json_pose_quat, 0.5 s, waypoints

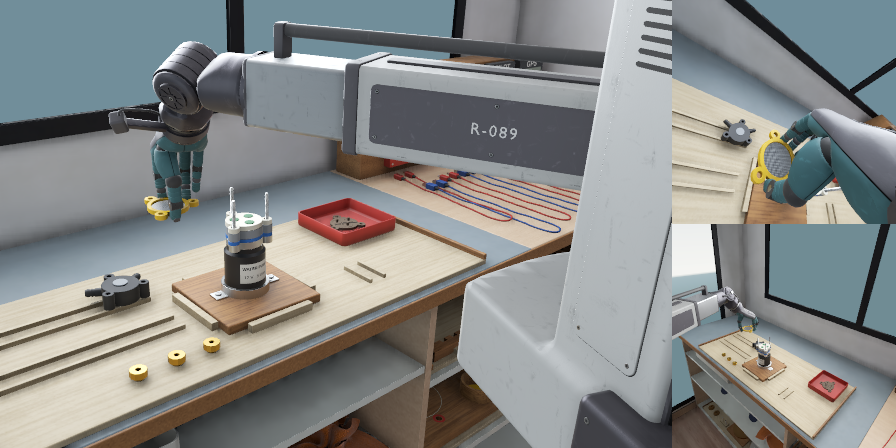R 570 443 209, 0 -1 -100, 100 6 0, 52, tips 15 13 123, 22 81 123, 4 78 123, -12 72 120, -27 74 108. Base. Camera -399 533 572, 87 -31 -38, -32 -95 3
{"arm": {"position": [0.570, 0.443, 0.209], "rotation": [0.003, 0.686, 0.728, -0.001], "gripper": 0.052, "thumb": [0.015, 0.013, 0.123], "index": [0.022, 0.081, 0.123], "middle": [0.004, 0.078, 0.123], "ring": [-0.012, 0.072, 0.120], "little": [-0.027, 0.074, 0.108]}, "base": [0.000, 0.000, 0.000]}

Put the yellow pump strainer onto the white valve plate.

{"arm": {"position": [0.618, 0.330, 0.243], "rotation": [0.002, 0.775, 0.632, -0.003], "gripper": 0.037, "thumb": [0.016, 0.030, 0.119], "index": [0.021, 0.068, 0.122], "middle": [0.005, 0.071, 0.121]}}
